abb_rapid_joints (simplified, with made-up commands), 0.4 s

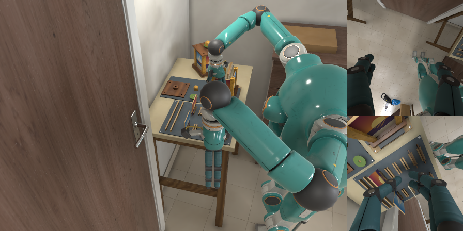R joints 72 95 -62 125 -82 79 89, 356 -329 153, -4 4 -100, -75 66 6, 14, tips 0 -16 146, 12 15 146, -12 15 147. L joints 110 90 -61 98 -65 115 -49, 398 351 418, 1 -1 -100, 0 -100 1, 126, tips 0 75 145, 12 -74 147, -12 -74 147. Torso joints 466. Base. Camera 430 937 1111, 9 -74 -66, -100 -7 -5
T_ROB_R: MoveAbsJ [72.1,95.0,-62.4,125.2,-81.6,79.0,89.2], v10, fine, tool0;
T_ROB_R: g_MoveTo 14.0;
T_ROB_R: Set_thumb [0.0,-15.9,145.6];
T_ROB_R: Set_index [11.5,15.2,146.3];
T_ROB_R: Set_middle [-11.5,15.2,146.5];
T_ROB_L: MoveAbsJ [110.2,89.9,-61.2,98.4,-65.2,115.1,-48.9], v10, fine, tool0;
T_ROB_L: g_MoveTo 126.1;
T_ROB_L: Set_thumb [0.0,75.1,145.4];
T_ROB_L: Set_index [11.5,-74.0,146.6];
T_ROB_L: Set_middle [-11.5,-74.0,146.6];
Set_torso [466.1];
Set_base [0.0,0.0,0.0];

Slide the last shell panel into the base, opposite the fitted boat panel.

T_ROB_R: MoveAbsJ [74.2,71.9,-66.1,116.1,-92.2,83.4,79.3], v300, fine, tool0;
T_ROB_R: g_MoveTo 14.1;
T_ROB_R: Set_thumb [0.0,-16.0,145.6];
T_ROB_R: Set_index [11.5,15.3,146.2];
T_ROB_R: Set_middle [-11.5,15.7,146.8];
T_ROB_L: MoveAbsJ [110.1,89.9,-61.2,98.5,-65.1,115.0,-48.9], v10, fine, tool0;
Set_base [-0.1,0.1,0.0];
